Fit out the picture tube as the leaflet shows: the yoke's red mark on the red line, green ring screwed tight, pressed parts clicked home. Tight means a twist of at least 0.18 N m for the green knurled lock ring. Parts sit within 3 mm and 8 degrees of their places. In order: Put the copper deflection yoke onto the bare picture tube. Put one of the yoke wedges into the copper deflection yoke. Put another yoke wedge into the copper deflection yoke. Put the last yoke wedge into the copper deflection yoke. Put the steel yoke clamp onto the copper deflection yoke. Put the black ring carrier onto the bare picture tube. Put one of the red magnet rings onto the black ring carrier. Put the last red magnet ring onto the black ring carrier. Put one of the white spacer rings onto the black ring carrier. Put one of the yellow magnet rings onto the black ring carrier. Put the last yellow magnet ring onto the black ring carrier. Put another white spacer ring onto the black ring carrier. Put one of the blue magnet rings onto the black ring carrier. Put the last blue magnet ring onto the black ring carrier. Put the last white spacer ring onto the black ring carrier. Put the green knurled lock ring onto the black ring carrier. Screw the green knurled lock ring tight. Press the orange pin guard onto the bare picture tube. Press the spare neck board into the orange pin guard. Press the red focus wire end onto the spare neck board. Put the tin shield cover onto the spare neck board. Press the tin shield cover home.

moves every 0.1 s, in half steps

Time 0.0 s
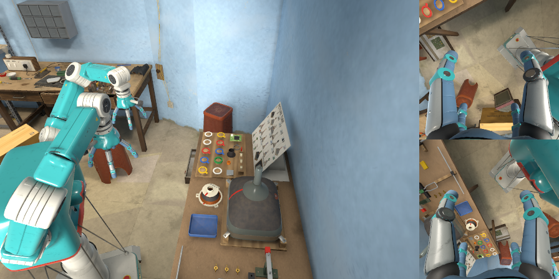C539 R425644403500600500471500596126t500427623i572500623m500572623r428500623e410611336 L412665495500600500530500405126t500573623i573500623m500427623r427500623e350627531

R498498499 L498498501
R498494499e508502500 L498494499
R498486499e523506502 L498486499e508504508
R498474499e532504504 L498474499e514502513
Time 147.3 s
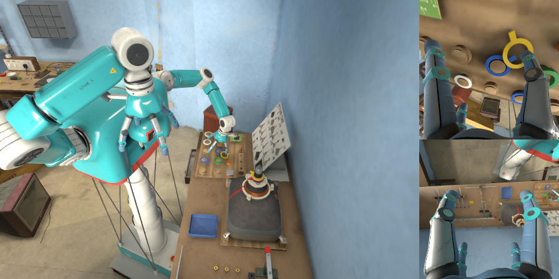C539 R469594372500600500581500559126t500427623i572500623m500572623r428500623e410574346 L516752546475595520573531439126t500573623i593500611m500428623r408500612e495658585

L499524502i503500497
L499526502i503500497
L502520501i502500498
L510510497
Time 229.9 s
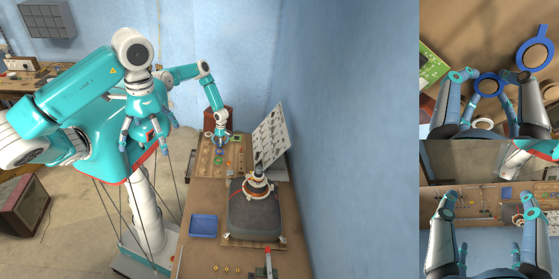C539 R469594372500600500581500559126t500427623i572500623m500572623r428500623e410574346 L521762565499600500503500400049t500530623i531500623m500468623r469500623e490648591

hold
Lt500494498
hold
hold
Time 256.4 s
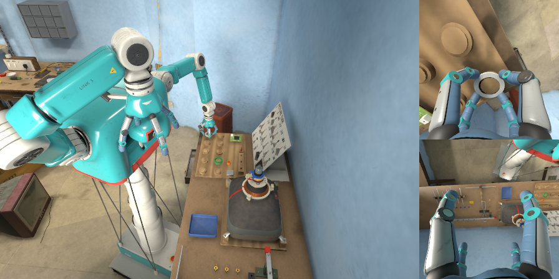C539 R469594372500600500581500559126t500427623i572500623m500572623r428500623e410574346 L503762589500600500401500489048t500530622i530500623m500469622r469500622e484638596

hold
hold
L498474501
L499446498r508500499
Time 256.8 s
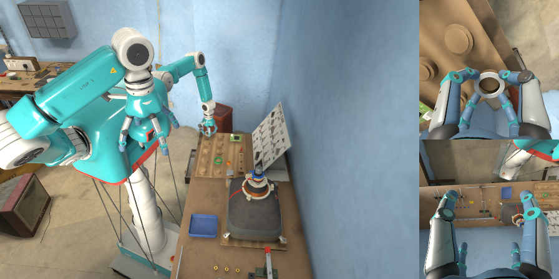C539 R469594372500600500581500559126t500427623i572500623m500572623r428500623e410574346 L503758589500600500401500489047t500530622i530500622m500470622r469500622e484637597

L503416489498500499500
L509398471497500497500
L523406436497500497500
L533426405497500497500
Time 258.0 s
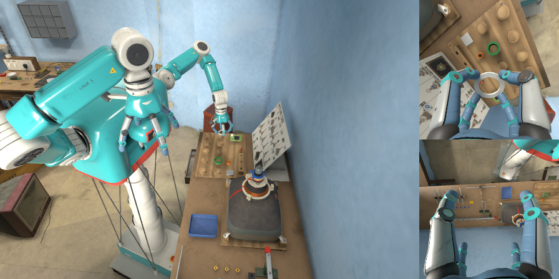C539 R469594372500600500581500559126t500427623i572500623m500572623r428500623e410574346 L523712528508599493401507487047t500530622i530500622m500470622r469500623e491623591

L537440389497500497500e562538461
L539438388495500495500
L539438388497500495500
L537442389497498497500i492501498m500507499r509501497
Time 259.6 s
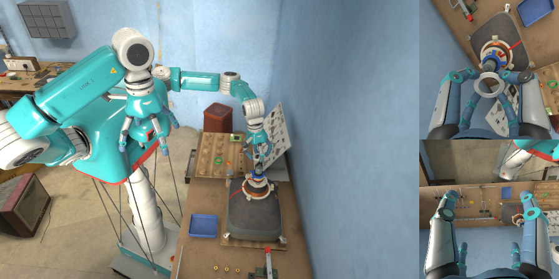C539 R469594372500600500581500559126t500427623i572500623m500572623r428500623e410573346 L555674438518597484402515484048t500530622i530500623m500469623r469500623e528632517

L509516471
L503524487
L499530498
L498530501
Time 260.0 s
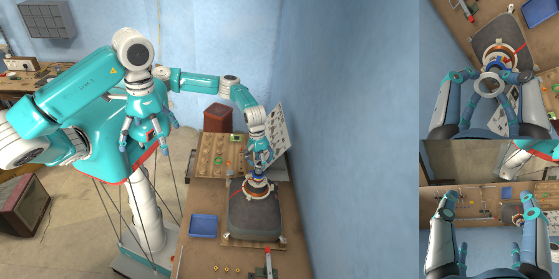C539 R469594372500600500581500559126t500427623i572500623m500572623r428500623e410573346 L556680435518597484402515484048t500530622i530500623m500469623r469500623e527635513

L498530501
L498530501
L499530502
L499528502i491501498m501508498r508501498
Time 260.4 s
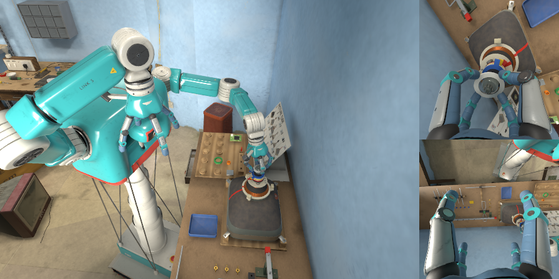C539 R469594372500600500581500559126t500427623i572500623m500572623r428500623e410573346 L556688435518597484402515484048t500530622i530500623m500469623r469500623e527638513

L498516501
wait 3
Li492501498m501508498r508501498
Li492501498m501508498r508501498
L497496503i491501498m501508498r508501498
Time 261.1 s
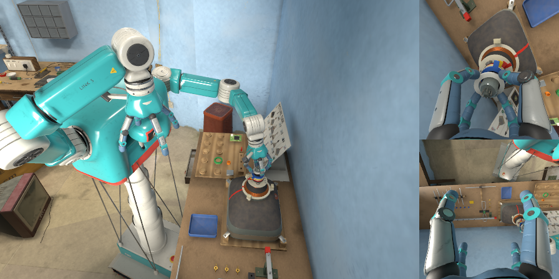C539 R469594372500600500581500559126t500427623i572500623m500572623r428500623e410573346 L556689434518597484402515484047t500530622i530500623m500469623r469500623e527640513

Li491501498m501508498r508501498
Li491501498m501508498r508501498
Li491501497m501508498r509501497
Li491501497m501508498r509501497
Li491501497m501508498r509501497
L496500501i492501498m501508498r508501498
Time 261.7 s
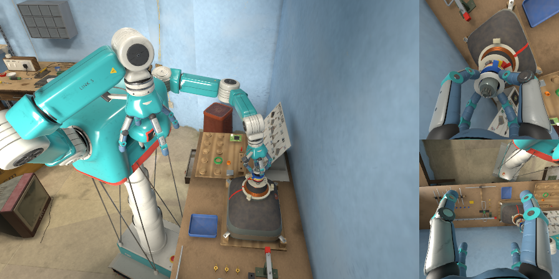C539 R469594372500600500581500559126t500427623i572500623m500572623r428500623e410573346 L555689435518597484402515484047t500530622i530500623m500469623r469500622e527640513

L494504502498500501500i492501498m501508498r508501498
L494506502i492501497m501508498r508501498
L498502499i491501497m501508498r508501498
L501500498i491501497m501508498r508501498
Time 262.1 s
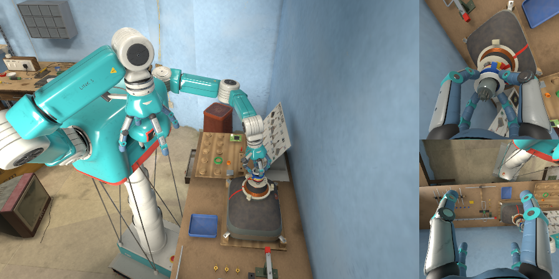C539 R469594372500600500581500559126t500427623i572500623m500572623r428500623e410573346 L555690435518597483402515484047t500530622i530500623m500469623r469500622e527641514

L503500497i492501498m501508498r509501498
L503500497506500507500i492501498m501508498r509501498
L501500498515500517500t500495499i492501498m501508498r509501498
L501500496520500522500i492501498m501508498r509501498
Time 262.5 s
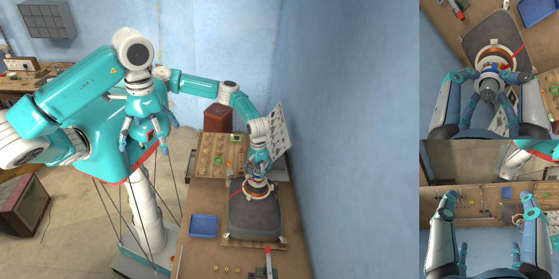C539 R469594372500600500581500559126t500427623i572500623m500572623r428500623e410573346 L556691434509599491401508485047t500530622i530500623m500470623r469500623e526640509

L501502496521502524500i491502498m501508498r509502498
L499502498515502519500i491502498m501508498r509502498
L498504501i492502498m501507498r509502498
L497504503i492502497m501508498r509502497
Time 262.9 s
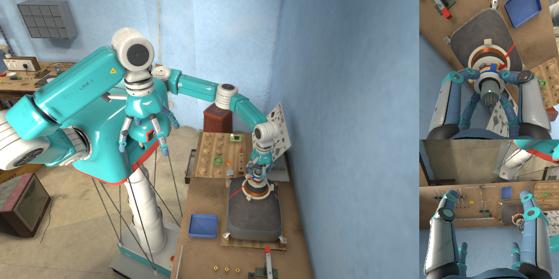C539 R469594371500600500581500559126t500427623i572500623m500572623r428500623e410573346 L556693434499600500401499486047t500530623i530500623m500470623r469500623e523639499

L497506503i492502497m501508498r509502497
L497504503i491502497m501507498r509502497
Li491502498m501507498r508502498
L498498501i491502498m501508498r508502498
Li491502498m501508498r508502498
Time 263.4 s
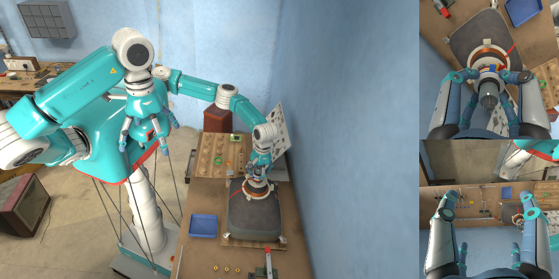C539 R469594372500600500581500559126t500427623i572500623m500572623r428500623e410573346 L555694434499600499401499486047t500530623i530500623m500470623r469500623e523639500

Lt500496499i492502498m501507498r507502498
Lt500498499i496501499m500503499r503501499
Lt500501500i501500500m500499500r499500500
Lt500502500i502500500m500498500r498500500
Lt500503500i503500500m500497500r498500500
Lt500502500m500498500
Lr499500500
L498478501500494500500t500505500i506500500m500495500r495500500
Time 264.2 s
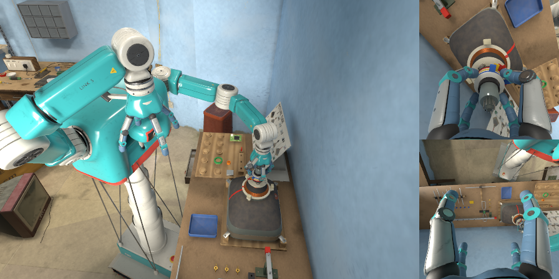C539 R469594372500600500581500559126t500427623i572500623m500572623r428500623e410573346 L555694434499600500401499485054t500534623i533500623m500466623r466500623e523639500

L499450502500488500500i506500500m500495500
L495428514500474500500t500505500m500495500r495500500
L486420533500456500500t500502500m500498500r498500500
L474446565500446500500m500499500
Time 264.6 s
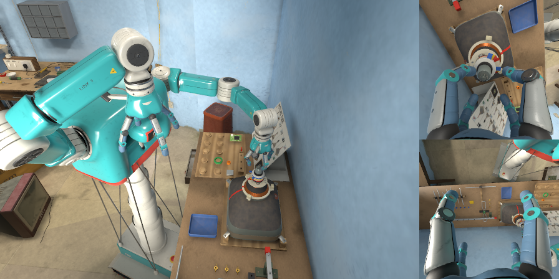C539 R469594371500600500581500559126t500427623i572500623m500572623r428500623e410573346 L553679439499600499408499461063t500539623i538500623m500462623r462500623e525633504

L461488597500446500500
L456530609501446502500
L457560602502444501500
L456578594502442499500
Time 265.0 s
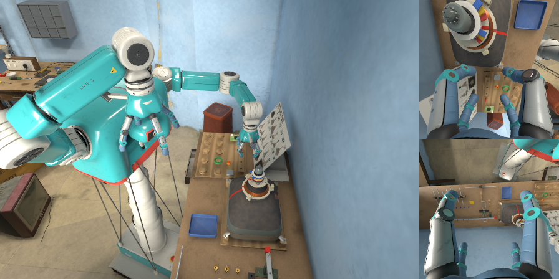C539 R469594372500600500581500559126t500427623i572500623m500572623r428500623e410573346 L545688462499600500432499427063t500539623i538500623m500462623r462500623e528638529

L458582592500442500500
L458582594501444502500
L458584594501444502500
L458584594502444499500
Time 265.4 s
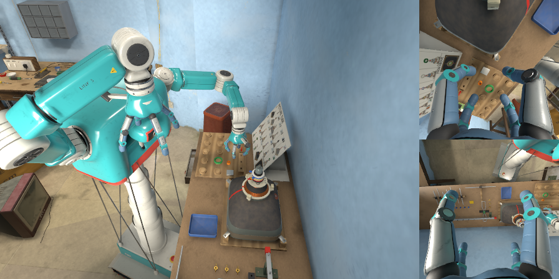C539 R469594372500600500581500559126t500427623i572500623m500572623r428500623e410573346 L536707482499600499470499405063t500539623i538500623m500462623r462500623e522646551

L460582591502444499500
L460582591500444500500
L460582591500444500500
L460582591501446502500
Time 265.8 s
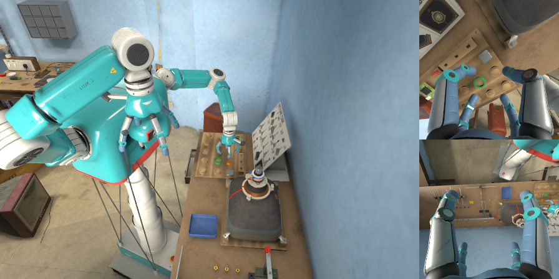C539 R469594372500600500581500559126t500427623i572500623m500572623r428500623e410573346 L527726502499600499512500401063t500539623i538500623m500462623r462500623e512652569

L460584593501446502500
L461584589502444499500
L462584584502444499500
L471576563502454499500
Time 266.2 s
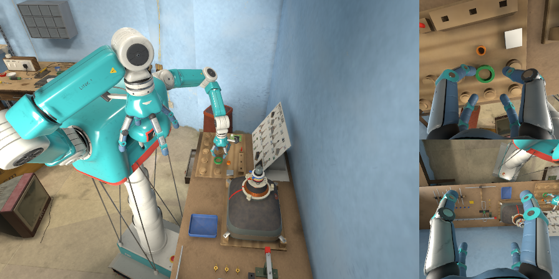C539 R469594372500600500581500559126t500427623i572500623m500572623r428500623e410573346 L519745521499600500551501414063t500539623i538500623m500462623r462500623e501655581

L486562535502466499500
L495540512500480500500
L499516502499492498500
L500500500499498498500
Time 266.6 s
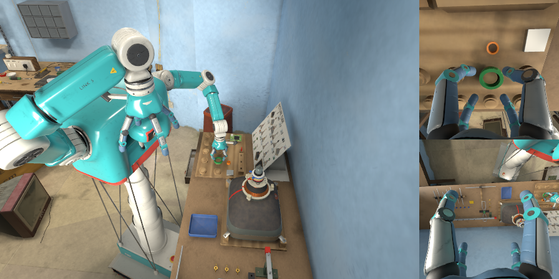C539 R469594372500600500581500559126t500427623i572500623m500572623r428500623e410573346 L518753524499600500562500422063t500539623i538500623m500462623r462500623e497660582

hold
hold
L496508499
L491524496
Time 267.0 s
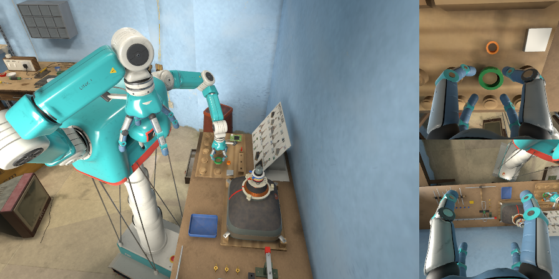C539 R469594372500600500581500559126t500427623i572500623m500572623r428500623e410573346 L518754524499600500562500422063t500539623i538500623m500462623r462500623e497661582

L491532496
L493530498
L496518499
hold
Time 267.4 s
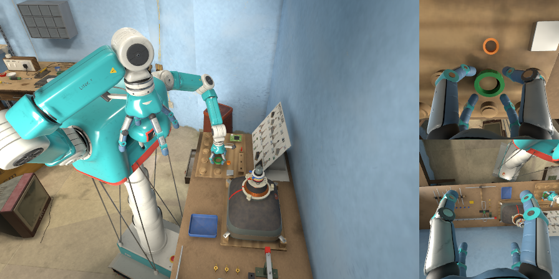C539 R469594372500600500581500559126t500427623i572500623m500572623r428500623e410573346 L516760523499600500562500422063t500539623i538500623m500462623r462500623e496665580

hold
L500498500t500496500i495500500m500505500r504500500
hold
Lt500496500
Lt500496500i495500500m500504500r504500500
Lt500496500i495500500m500505500r504500500
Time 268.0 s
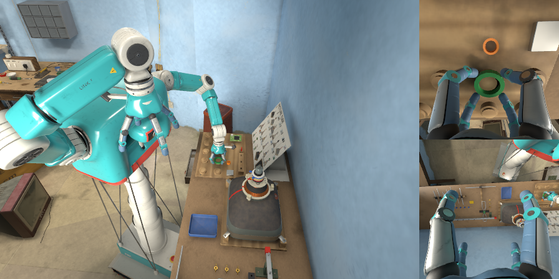C539 R469594372500600500581500559126t500427623i572500623m500572623r428500623e410573346 L516760523499600500562500422054t500534623i534500623m500466623r466500623e496666580

Lt500496500r504500500
Lt500499500i499500500m500501500r501500500
Lt500492498i487500496m500512496r512500497
Lt500483494i475500490m500524490r524500491
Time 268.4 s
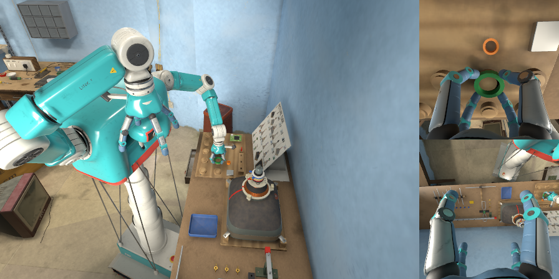C539 R469594372500600500581500559126t500427623i572500623m500572623r428500623e410573346 L517760523499600500562500422048t500531623i530500623m500470623r469500622e496666580

Lt500478490i468500484m500531484r531500485
Lt500479491m500530486
Lt500481492i471500486m500528487r527500487
Li472500487m500527488r526500488
Lt500482492i473500487m500526488
Lt500483493r525500489
Li474500488m500525489
hold
hold
L500498500
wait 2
L500494500
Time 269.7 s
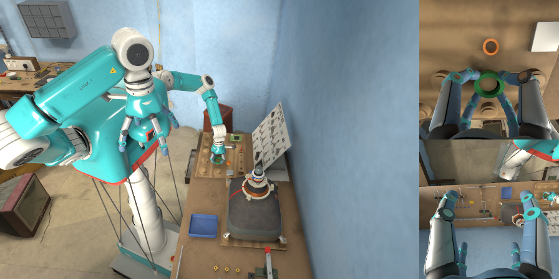C539 R469594372500600500581500559126t500427623i572500623m500572623r428500623e410573346 L517760523499600500562500422044t500529622i529500622m500472622r471500622e496666580

L498476501500494500500
L499452498500486500500
L502424493498468499500
L508406481497450497500
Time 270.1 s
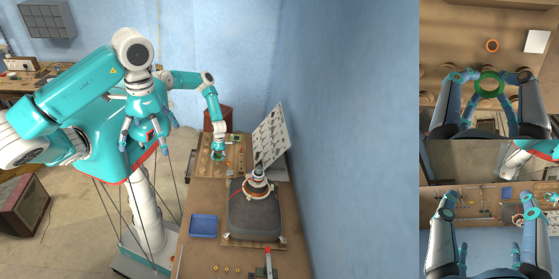C539 R469594372500600500581500559126t500427623i572500623m500572623r428500623e410573346 L517750522500600499572500430044t500529622i529500622m500472622r471500622e496660583

L516406459497442497500
L527414437498438499500
L534416425496436499500
L535418421495438497500
